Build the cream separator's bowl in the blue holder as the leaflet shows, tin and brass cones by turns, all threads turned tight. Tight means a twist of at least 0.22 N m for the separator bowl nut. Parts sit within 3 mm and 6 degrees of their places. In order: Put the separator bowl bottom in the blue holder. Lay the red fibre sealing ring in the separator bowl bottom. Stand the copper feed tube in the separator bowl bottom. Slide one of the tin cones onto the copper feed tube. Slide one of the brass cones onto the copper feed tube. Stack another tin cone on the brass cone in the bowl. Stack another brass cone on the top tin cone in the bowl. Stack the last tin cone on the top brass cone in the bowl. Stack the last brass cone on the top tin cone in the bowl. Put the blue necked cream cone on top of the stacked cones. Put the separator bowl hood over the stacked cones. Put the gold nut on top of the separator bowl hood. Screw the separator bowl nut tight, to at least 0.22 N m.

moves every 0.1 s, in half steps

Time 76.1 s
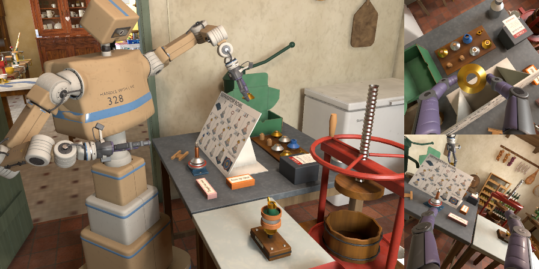C522 R443610514589509545544459420126t500426646i500574647e332618504 L546600632544590491482500402051t500535646i500467646e494530686

L434448439501504501500e472438449
L427468435501508501500e478452452
L421496435500514500500e487472456
L423520436500518500500
L428540439500520503500
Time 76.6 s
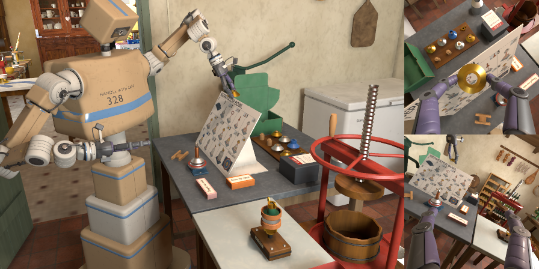C522 R443610514589509545544459420126t500426646i500574647e332618504 L527595615543589489473501404051t500535646i500467646e490520674

L432552440500524503500
L437560442499526501500
L439564442499526501500
L444568443499526501500
L448570445500528503500
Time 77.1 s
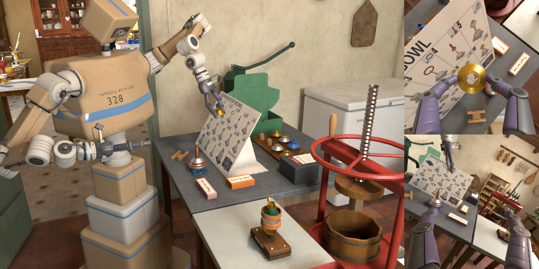C522 R443610513589509545544459420126t500426646i500574647e332618504 L511611599539590480453501412051t500535646i500467646e494525660

L449574446500530503500
L454574447499530501500
L461568455499528501500
L469558460499526501500
L482540473499520501500
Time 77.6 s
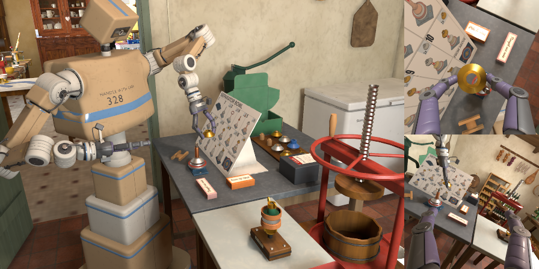C522 R443610513589509545544459420126t500426646i500574647e332618504 L499630585531591472432500427051t500535646i500467646e497536645

L489526486500512500500
L494512494499506499500
hold
L499500501
hold
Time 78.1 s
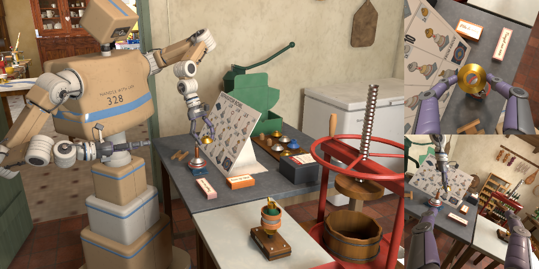C522 R443610513589509545544459420126t500426646i500574647e332618504 L498634582530590469428501431051t500535646i500467646e498540643

hold
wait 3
L501498507
hold
hold
hold
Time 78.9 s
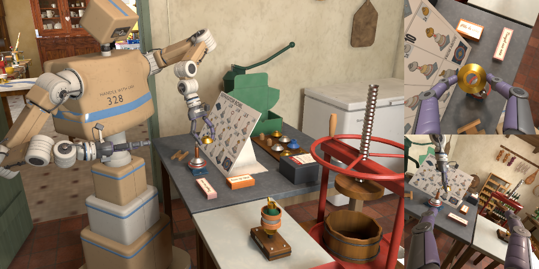C522 R443610513589509545544459420126t500426646i500574647e332618504 L498634583530590469428500431051t500535646i500467646e498540643

L484496507
L467498510499500501500
L455502514
L449508517499500501500
L462526513
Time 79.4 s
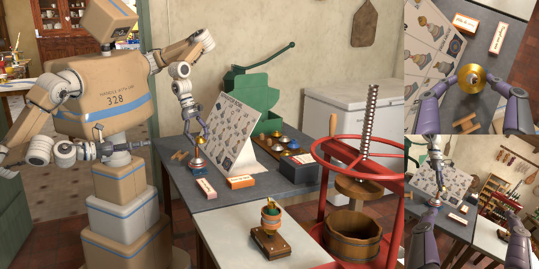C522 R443610513589509545544459420126t500426646i500574647e332618504 L490635585529590468428499431051t500535646i500467646e497540640

L482544507
L494552503
L499550504
L499552504e506542486
L497554503e506544489
